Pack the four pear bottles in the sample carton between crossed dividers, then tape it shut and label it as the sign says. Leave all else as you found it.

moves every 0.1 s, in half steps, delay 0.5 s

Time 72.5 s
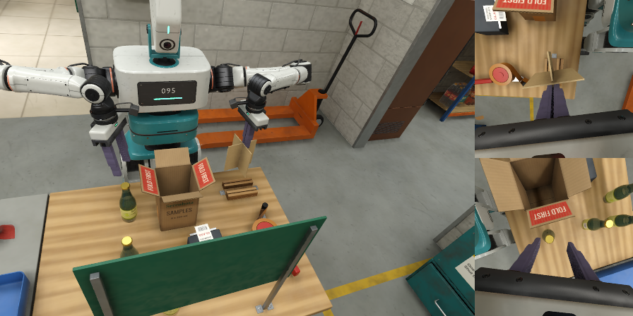C543 R436681414517598495501494400062e349617422 L536676460500600500448501585002e584617515

L399478441499492502500e427452421
L397496441499492502500e423464423
L398508442499492502500e420476426
L406516448499492502500e424484434
L417520454499494502500
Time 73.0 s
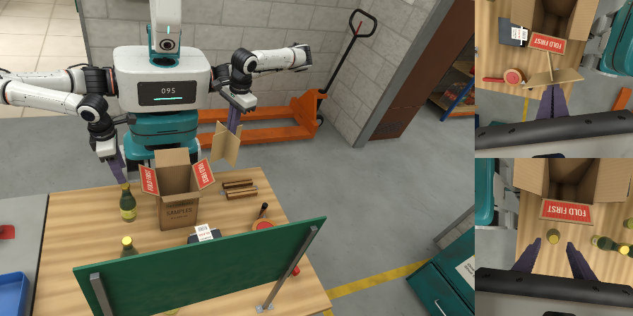C543 R435688415516599505531500405059e349621421 L516655446501600500435501576002e568597494

L437518464499494502500
L458512476
L480506487
hold
hold
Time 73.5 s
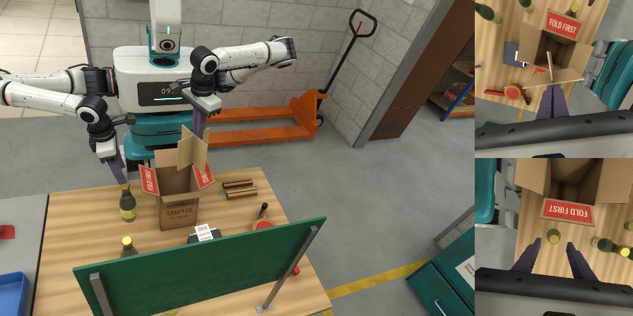C543 R434688415517598506532500405059e349621421 L488655431501600501429500571002e546590474

hold
L503524500
L504546501
L504556501
L504558498
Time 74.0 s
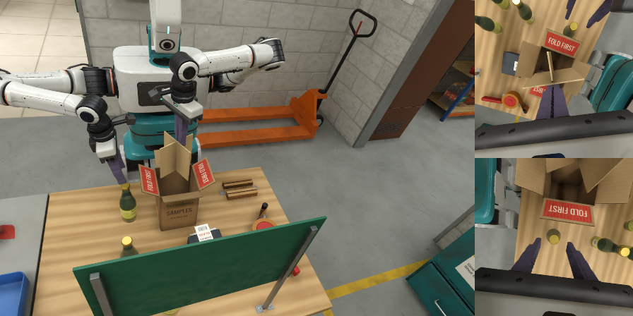C543 R434688415517598506532500405059e349621421 L480657427500600500428500569002e541591470

L503558500e504514491
L502558501500504500500
L500558500498510499500
L500560497499514502500
L502562497499520502500
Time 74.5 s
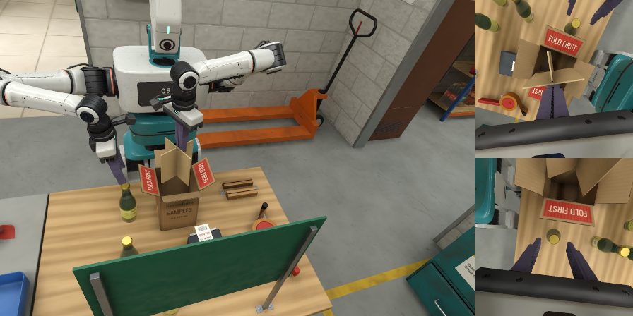C543 R434688415517598506532500405059e349621421 L481667427500600500428500569002e543595468

L504564495500526500500
L501564496500530500500
L502564497500530500500
L502564497500530500500e499528482
L502564497500528500500
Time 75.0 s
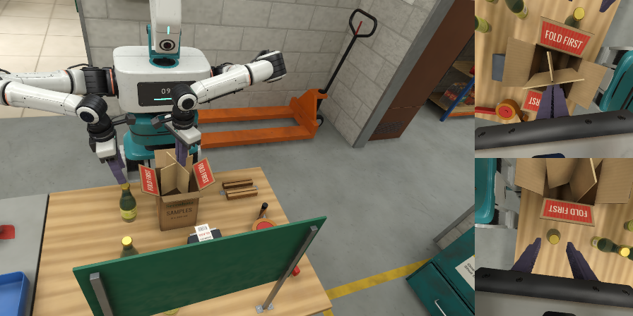C543 R434688415517598506532500405059e349622421 L481684426500600500434500575002e545601463

R500500500 L502558497498524499500
L501550498498518499500
L498540499499510502500
L501534498
L501530498
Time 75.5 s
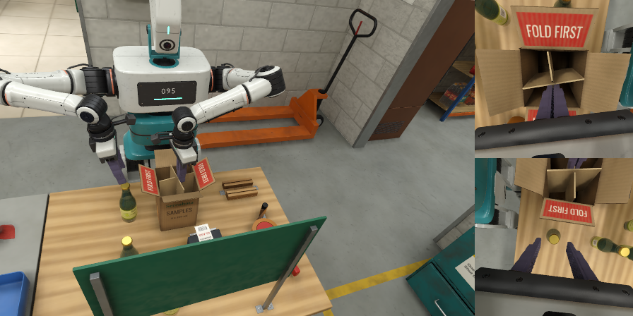C543 R434688415517598506532500405059e349621421 L482702425500600500458500591002e544610457

L500528500500500500500
L500528500
L500524500500500500518
L500514500
hold
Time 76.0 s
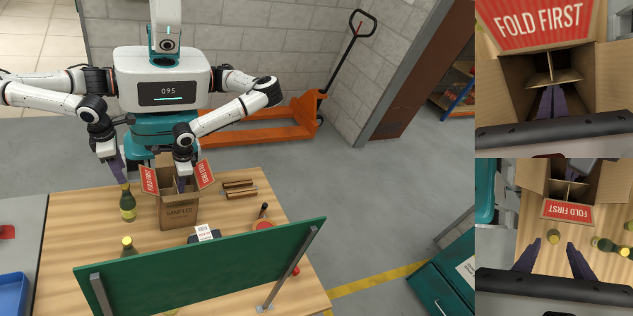C543 R434688415517598506532500405059e349621421 L482714425500600499468500595002e544616454

hold
hold
hold
hold
hold
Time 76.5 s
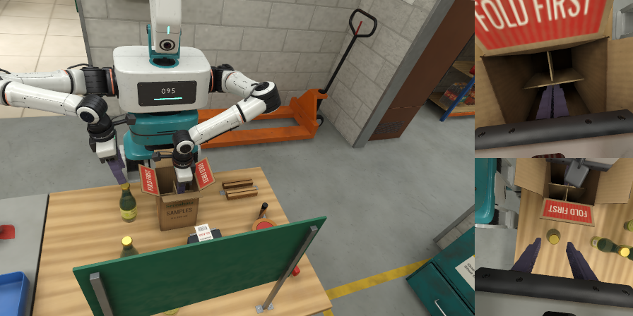C543 R434688415517598506532500405059e349621421 L482720425500600500469500595012e543619453

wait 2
L500498500
L504482501
L508464503
L506442502
R500504500 L502424501
R500520500 L502414501e505456524
R503538500500500500497 L502412501e503456525
R504548501 L500410500e502460524
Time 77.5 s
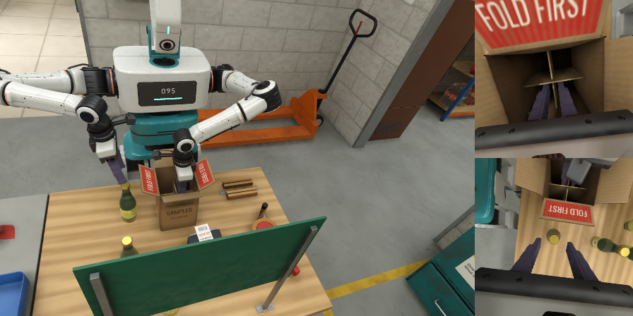C543 R434688415517598506532500405059e349621421 L483716425500600499468500595020e545617454

R504550501 L500412497500496500506
R504544501 L499426479496484505500
R504538501 L498444456493468510515
R503536500 L500462424486456515500
R503530500500500500495e506502495 L502478398479450517517
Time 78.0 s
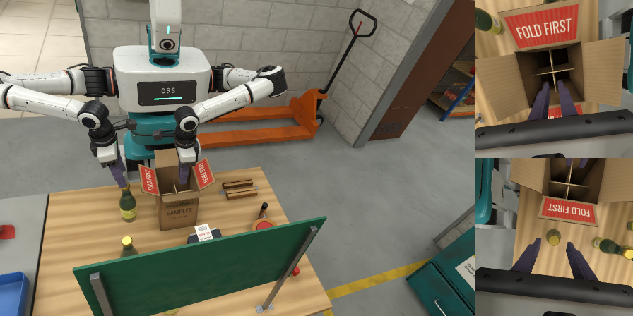C543 R435696415517598506532500405056e349623420 L483693425500600499469501595020e547606461

R502516501 L505492385477450517500
R500504500500500500495 L505498381474452518507e492504491
L507502379471458518500e489506489
R500500500500500500495 L508506378471462518508
L511512377472464517500
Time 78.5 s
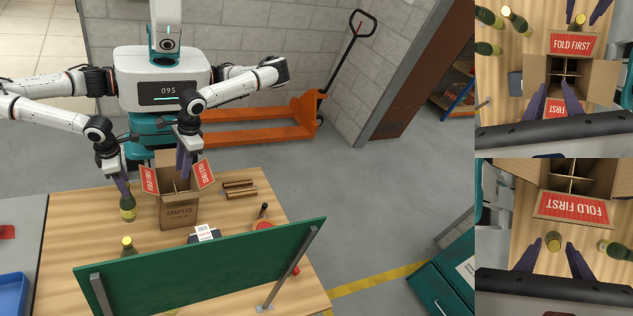C543 R436706415517598506532500405051e351626417 L483679410491599488440505580043e548602464

R500500500500500500495 L512514379471468515500
L510520382468472516500
R500500500500500500495 L509524386469474517500
L509528396472478517500
R500500500500500500495 L505530411476482515503
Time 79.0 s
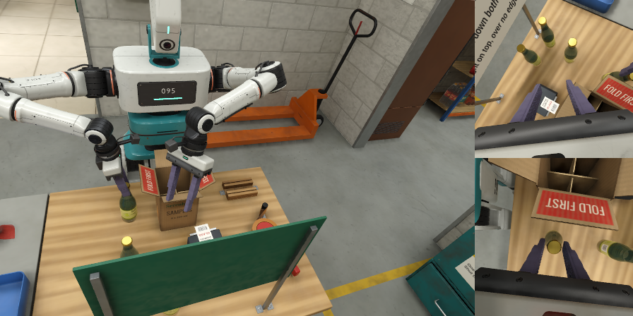C543 R436707415517598506532500405041e351626417 L486679376486590460413508548058e544606459

L501526436481486511500
R500500500500500500495 L500520457487492507500e481516485
L500512480492496504500
R500496500500500500495 L499506494
R500480500500500500504
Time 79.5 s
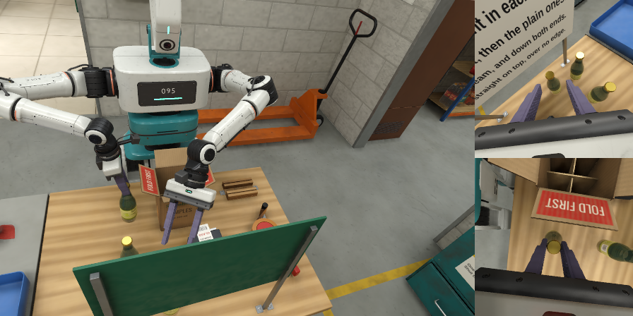C543 R436707415516598506532500405028e351626417 L488686347486575436403503524058e538617451

R500456500
R499434494500504500500
R499416492500506500500
R499404489498508499500
R498396486498508499500
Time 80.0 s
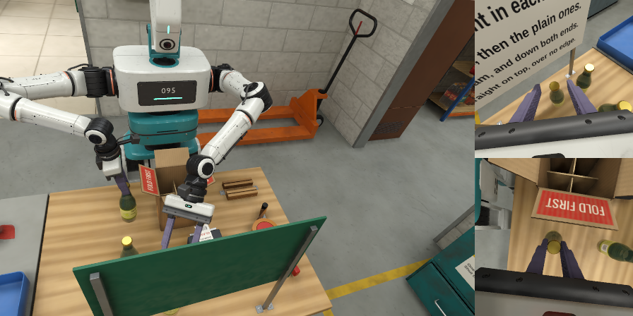C543 R436706415516598506532500405028e351626417 L488689341486570430402500520061e536619449

R499392484498508499500e503460515
R501392486498510499500e509456514
R504394485498510499500e514460511
R507394485499508502500e524458505
R517396488499506502500e533454503
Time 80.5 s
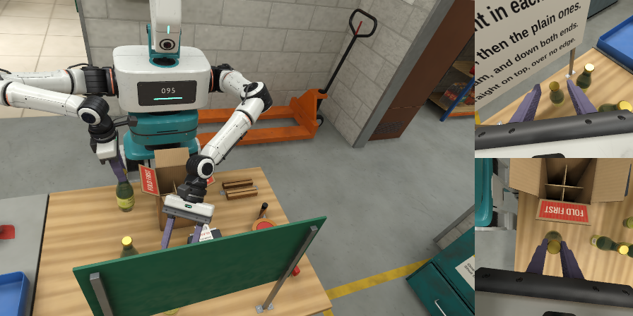C543 R435685413517598505527500404028e350621420 L488689341486570430402500520061e536619449

R530400490e543450500
R554416498498498499500e559450495
R578438507498494499500e573454490
R594470512498490499500e582464485
R602494515500488497500e583474483
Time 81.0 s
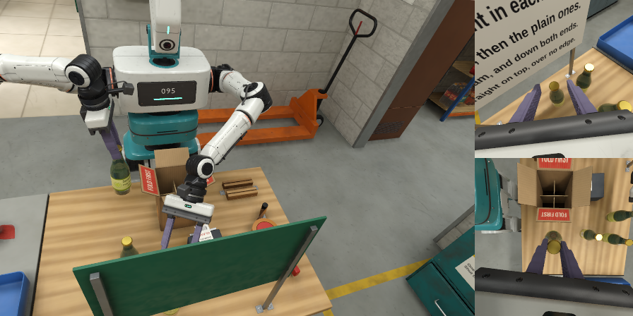C543 R437653409516599504519501402028e356607423 L488689341486570430402500520061e536619449

R595510517500488497500e578484487
R582516515500490500500e571492489
R561514512500492500500e554496491
R541508509500494497500e534498496
R519504505e514500498
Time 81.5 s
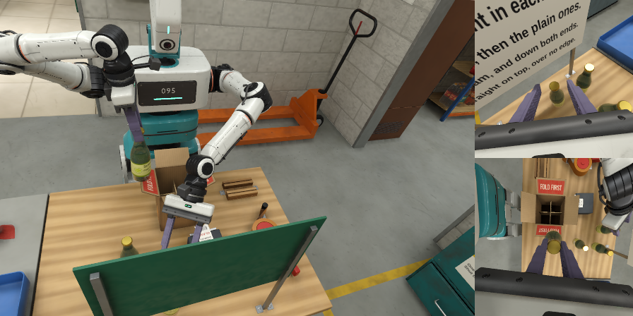C543 R458640411516599504525500403028e377595420 L489689341486570430402500520061e535619449

Re506500499
R500496500500500500500
hold
R500502500500500500490
R498522499
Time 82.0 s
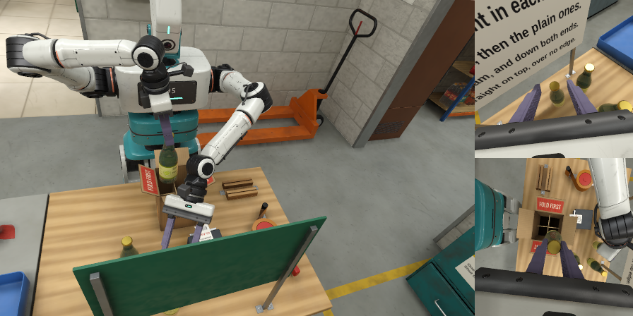C543 R474643414517598505532500405028e390594418 L488689341486570430402500520061e535619449

R497544498
R497558498
R498566499
R497568498e493520487
R498564496e496518489
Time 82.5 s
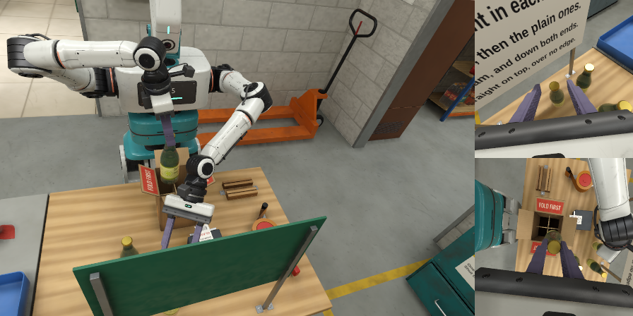C543 R474645414517598505532500405028e389595417 L488689341486570430402500520061e536619449

R497558498e499518489
R497552498e499518489
R498544499e500516490
R500538500e502514491
R500546500e503516490
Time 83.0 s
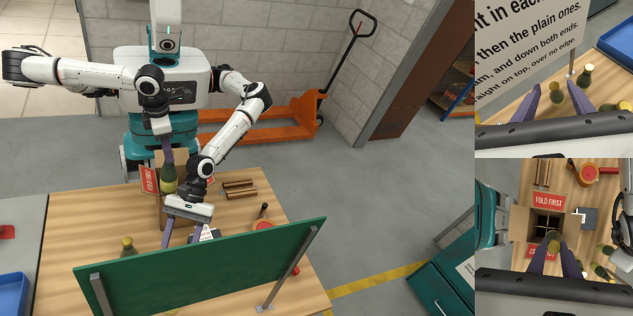C543 R473664413517598505532500405028e387601413 L488689341486570430402500520061e536619449

R500558503e504520488
R499568502e507524488
R499574502e508528486
R500574503e511528486
R500568503e513526487 L500502497500500500497
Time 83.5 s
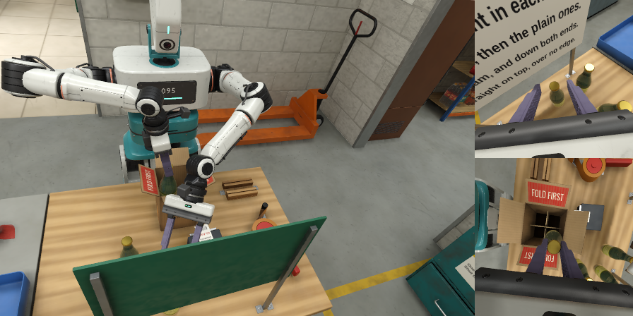C543 R473677413517598505532500405028e387606410 L488689341486570430402500520061e536619449

R499550502e512520491 L499518489
R500534500 L496536482
R500526500 L496542479
R500522503500500500511 L497544478
R500512500 L497540480
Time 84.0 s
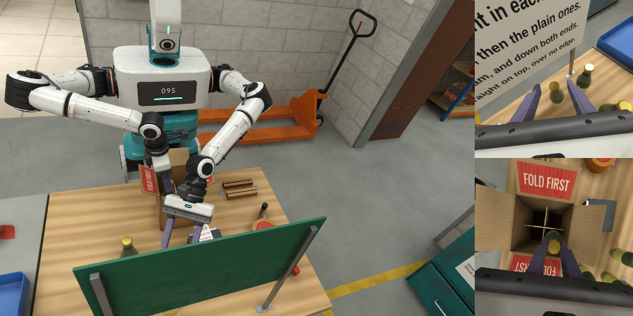C543 R473698413517598505532500405028e389613406 L488689341486570430402500520061e535619449

R500502500 L495538484
L497534485
L497528488500500500460
L500514493500500500460
L500504497500500500460
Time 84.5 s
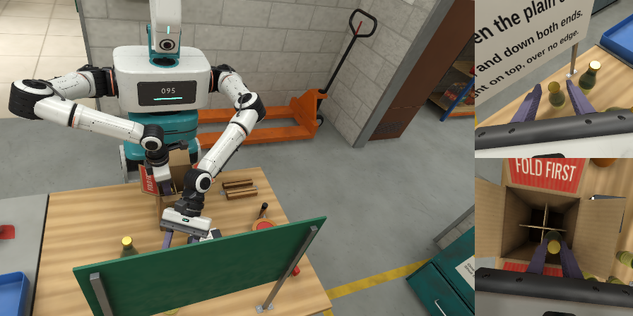C543 R473705413517598505532500405031e390616405 L487700336486571431402500520058e531629445

L500500500499500502460
L499500502500500500470
L499500502500500500500
R500496500
R500478500
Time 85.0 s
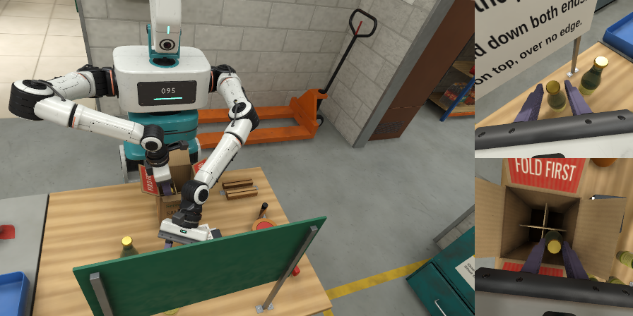C543 R473705413517598505532500405039e390617405 L487706333486571431402500520030e528635444

R500458500
R500438500
R500422497500500500504
R492418484504500498500
R484426465508500496510e471486511 L500496500
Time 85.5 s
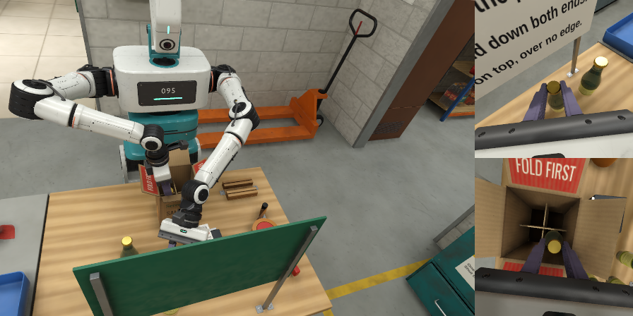C543 R473703413517598505532500405039e390616405 L487706333486570430402500520030e528634444

R473448434 L498478499
R461474410503502500506 L499454502
R455494400500502500500 L497428510499506502500
R452506398496502502504 L493414525500512500500
R452516398492502504500 L491402538498516499500
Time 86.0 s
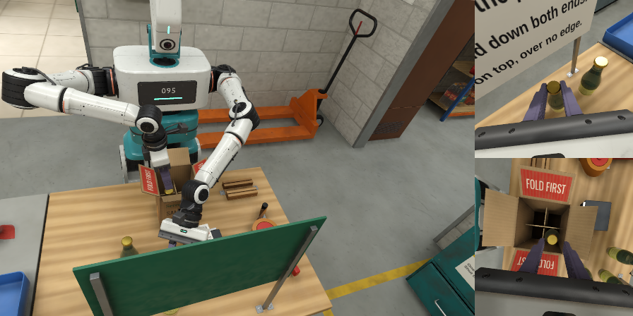C543 R472683409518598508532502405049e384610409 L487706333486570430402500520030e528634444

R453522401491502506500 L488398549498518499500
R458524410 L485400556500520500500
R463526424496498502500e508512493 L484402561500522503500
R473524444499498502500e506512495 L483406565499522502500
R484516462500498500500 L482408569500522500500
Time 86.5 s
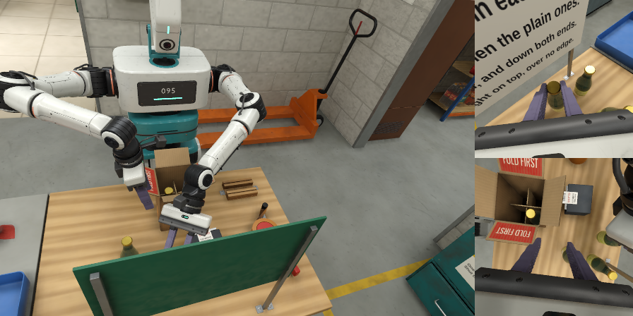C543 R459682382518598507530501405059e378616408 L486687338481571432404500528030e535623448

R492508481 L480412575500522500500
R498502496 L481418581500524500500e536468545
L480424588499526502500e538474546
R500498503500500500500 L478430591499528502500e540482546
R500500500 L477442599500528500500e540490540
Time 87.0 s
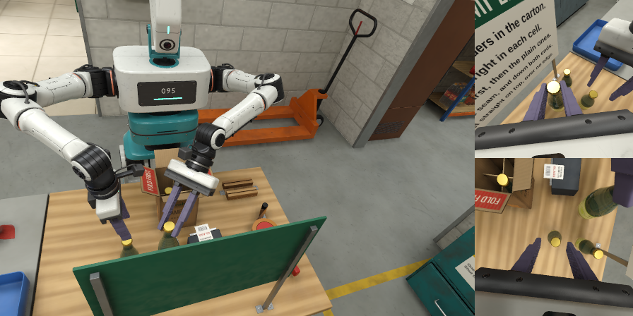C543 R450688363516599506531500405059e380620406 L481661355468571437411500546030e547611458

L475452605500530500500e538498539
L476466610500534500500e539506538
L477482613500536500500e539514535
L477496616502536501500e539520532
L477506616502536501500e537524528
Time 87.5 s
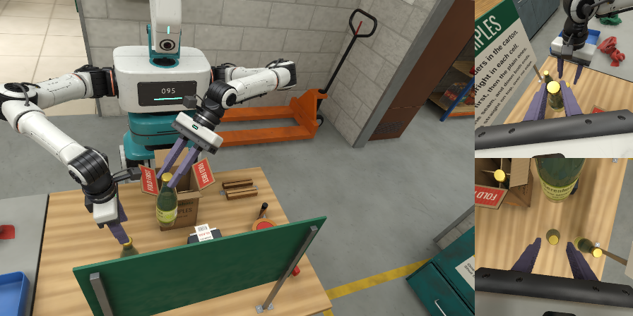C543 R450688363516598506532500405059e380621405 L475642380453571447425500566030e558605470

L481512607500536500500e532524524
L486516595500532500500
L489516574502524501500
L491512551502516501500
L496506525
